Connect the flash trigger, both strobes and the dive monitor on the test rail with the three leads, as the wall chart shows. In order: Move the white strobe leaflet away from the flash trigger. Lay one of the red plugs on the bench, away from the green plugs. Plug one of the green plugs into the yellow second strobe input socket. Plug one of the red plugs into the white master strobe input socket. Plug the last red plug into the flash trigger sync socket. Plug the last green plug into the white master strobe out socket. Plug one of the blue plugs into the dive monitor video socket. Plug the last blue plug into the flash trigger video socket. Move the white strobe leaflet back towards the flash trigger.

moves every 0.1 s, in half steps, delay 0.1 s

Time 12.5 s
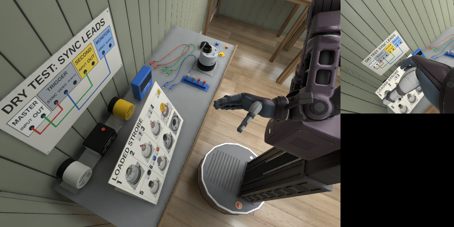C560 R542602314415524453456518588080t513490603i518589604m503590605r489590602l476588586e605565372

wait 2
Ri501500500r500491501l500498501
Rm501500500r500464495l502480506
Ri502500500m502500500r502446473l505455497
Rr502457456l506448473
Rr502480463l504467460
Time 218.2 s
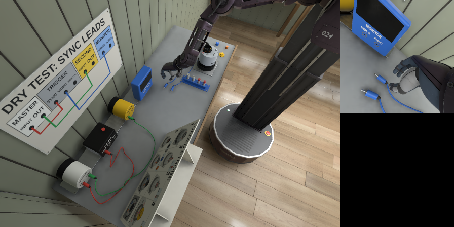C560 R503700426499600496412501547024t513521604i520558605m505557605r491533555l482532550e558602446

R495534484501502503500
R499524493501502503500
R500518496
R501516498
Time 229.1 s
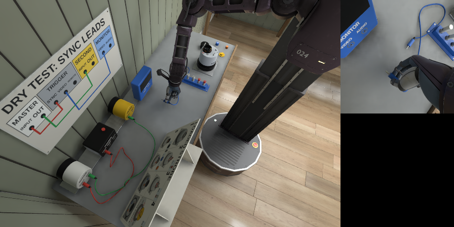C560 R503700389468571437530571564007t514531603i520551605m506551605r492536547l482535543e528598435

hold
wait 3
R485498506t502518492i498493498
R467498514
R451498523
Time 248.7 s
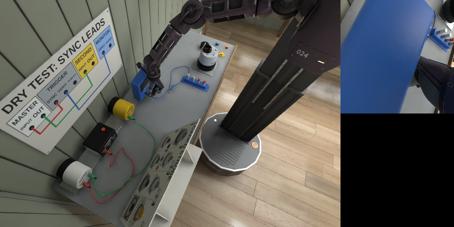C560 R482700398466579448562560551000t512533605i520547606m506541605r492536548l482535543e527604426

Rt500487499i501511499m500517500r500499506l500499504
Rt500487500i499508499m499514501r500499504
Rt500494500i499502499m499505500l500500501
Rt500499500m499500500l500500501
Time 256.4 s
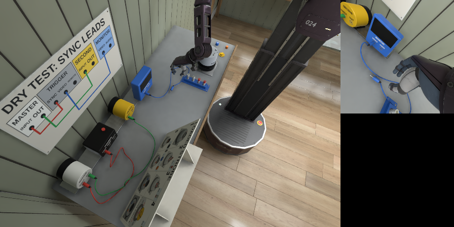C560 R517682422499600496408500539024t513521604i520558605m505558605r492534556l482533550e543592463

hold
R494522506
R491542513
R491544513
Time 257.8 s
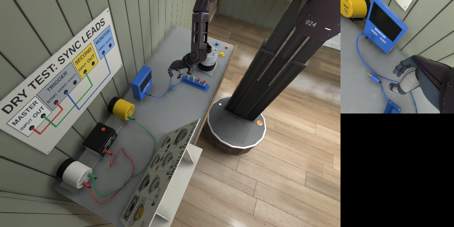C560 R514693425498600496408500539024t513521604i520557605m505558605r492534556l482533550e544597460

R491544470t501506499i500497499m500497499r500500499l501500500
R490550469t502521492i499489497m500489496r500500498l501500499
R492544477t500501500i500499500m500499500r500500501l500500501
R496532486t501513495i499493498m500493498r500500498l500501498
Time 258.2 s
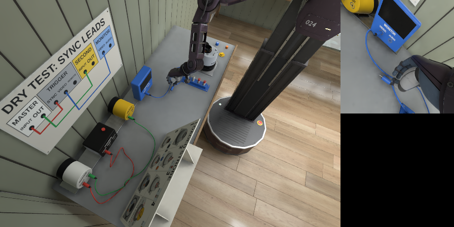C560 R512703419499600497408500539000t514537600i519549603m505549602r492534554l482533549e545605452

R499522493t498485505i501506502m500506503r500500501l500500501
R502516496m500506503
R505510498t499486504
R508506498
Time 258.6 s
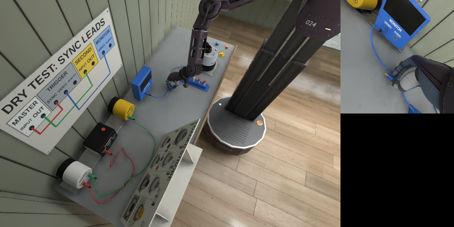C560 R511708417499600496408500539013t512528604i520553605m505553605r492534555l482533550e547610448

R508504498
R508504498
R505504498
R503506499
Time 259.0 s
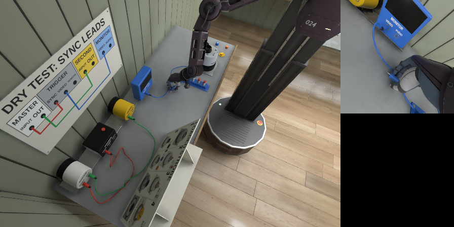C560 R513709417498600497408500539017t513525604i520554605m505554605r492534555l482533550e547611448

R503504499
hold
hold
Rt500504500i500496500m500496500
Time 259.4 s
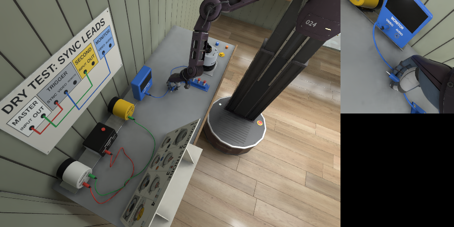C560 R512709417498600497408500539017t513525604i520554605m505554605r492534555l482533550e547611447

hold
R503500499i500495500m500496500
R503500499t500504500i500495500m500496500
Rt500499500i500498500m500496500
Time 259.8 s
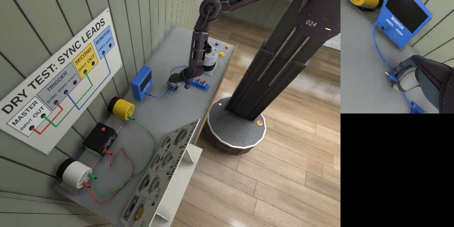C560 R513709417498600497408500539011t513527604i520550605m505551605r492534555l482533550e547611447

Rt500501500m500499500
Rt500509497i499496498m500498498r500500499l500500499
Rt501517494i498492497m500495497r500500498l500500498
Rt502522491i498490496m499492496r500500497l501500498
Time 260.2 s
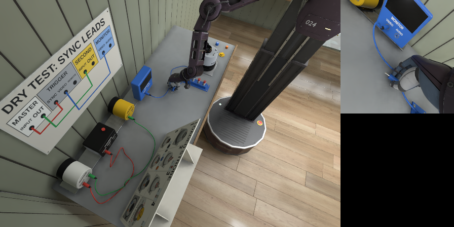C560 R513709417499600496408500539009t513527604i520549605m505549605r492534555l482533550e547611447

Rm499491496l501500498
Rt503519492r500500498l501500498
Rt503519493r500500498l500500498
Rr500500498l500500498
hold
Rr500500498l500500498
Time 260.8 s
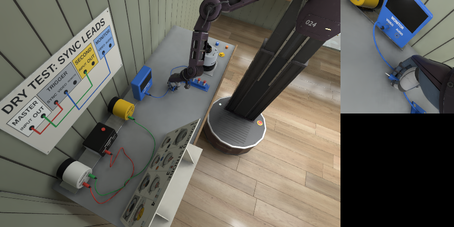C560 R513710417499600497408500539007t512529604i521548605m505549605r492533551l482533546e547611447

hold
hold
Rr500501498l500501499
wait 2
R503492499
R503484499
R503474499r499501499l500501499
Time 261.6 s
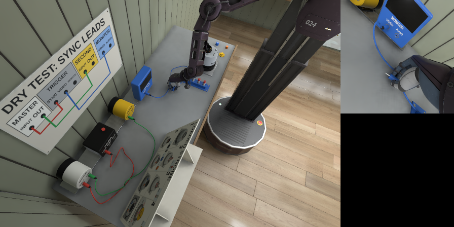C560 R513709417499600497408500539007t512529604i521549605m505549605r492534548l482534544e547611447

R504464500
R509446496
R516432493
R521436491
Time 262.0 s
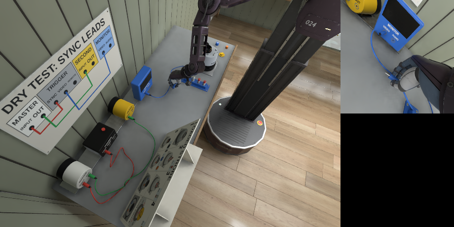C560 R514701416498600496408500539007t512529604i521549605m505549605r491535547l482535543e545605451

R524448490
R518466492
R510480494
R507490495
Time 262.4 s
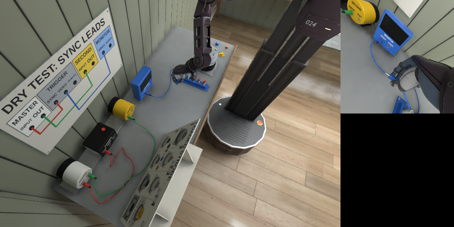C560 R518690415498600496408500539007t512529604i521549605m505549605r491535547l482535543e543599456

R504496497
hold
hold
hold
B504501499
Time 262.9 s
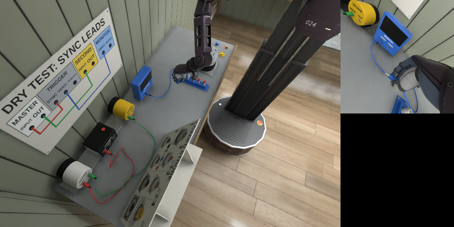C560 R518689414499600496408500539007t512529604i521549605m505549605r491535547l482535543e543599456

B511501499
B519502498
B527503497
B534505496
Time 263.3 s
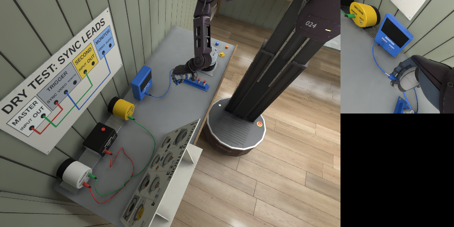C560 R517689411498600496408500539007t512529604i521549605m505549605r491535547l482535543e541599452

B540505496
B547506495
B552506494
B557507494
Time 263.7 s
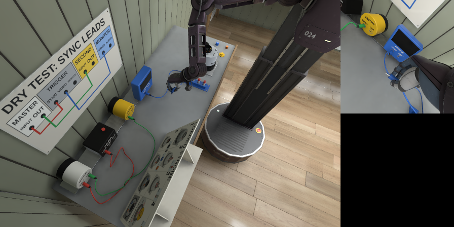C560 R510689397498600496408500540007t512529604i521549605m505549605r491535547l482535543e535599437

B561507493
B563508493
B566508493
Rt504519493i497489496r500501500 B566508493
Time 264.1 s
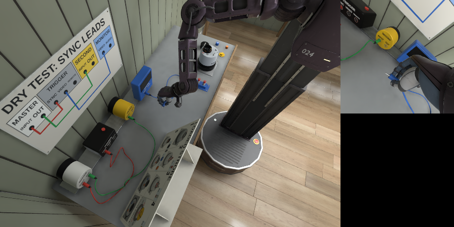C560 R497689372498600496409500542007t512529604i521549605m505549605r491535547l482535543e522599409

B567508492
B567508492
B566508493
B564508493
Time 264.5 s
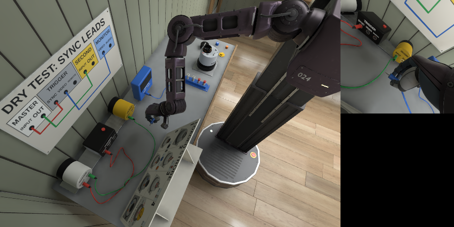C560 R485689351498600497410500544007t513529604i519549605m505549604r491536547l482535543e513599391

B560507494
B555507494
B551506494
B546506495
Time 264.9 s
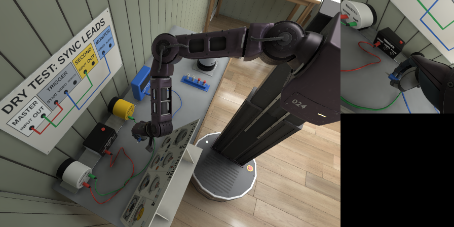C560 R473689329498600497411500546007t513529604i519549605m505549604r491536547l482535543e501599369

B540505496
B534504496
Rt502519492 B526503497
B519502498
